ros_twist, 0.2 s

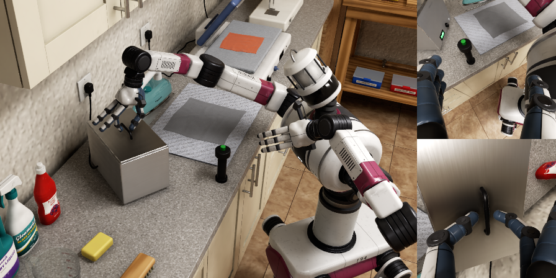R 776 -264 211, 26 14 -96, 95 17 28, 22, tips 0 -21 145, 23 100 131, 0 18 147, -23 103 129. L 360 37 261, 19 -76 -62, -98 -17 -9, 126, tips 0 76 145, 23 -74 147, 0 -74 147, -23 -74 147. Camera 1127 1151 1236, -34 -73 -60, -92 40 3

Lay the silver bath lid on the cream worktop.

right_twist: {linear: {x: 0.000, y: 0.000, z: 0.000}, angular: {x: 0.00, y: 0.00, z: 0.00}}
right_gripper: {position: 0.013}
right_thumb: {thumb_x: 0.000, thumb_y: 0.000, thumb_z: 0.000}
right_index: {index_x: 0.000, index_y: 0.000, index_z: 0.000}
right_middle: {middle_x: 0.000, middle_y: 0.000, middle_z: 0.000}
right_ring: {ring_x: 0.000, ring_y: 0.000, ring_z: 0.000}
left_twist: {linear: {x: 0.000, y: 0.000, z: 0.000}, angular: {x: 0.00, y: 0.00, z: 0.00}}
left_gripper: {position: 0.126}
left_thumb: {thumb_x: 0.000, thumb_y: 0.000, thumb_z: 0.000}
left_index: {index_x: 0.000, index_y: 0.000, index_z: 0.000}
left_middle: {middle_x: 0.000, middle_y: 0.000, middle_z: 0.000}
left_ring: {ring_x: 0.000, ring_y: 0.000, ring_z: 0.000}
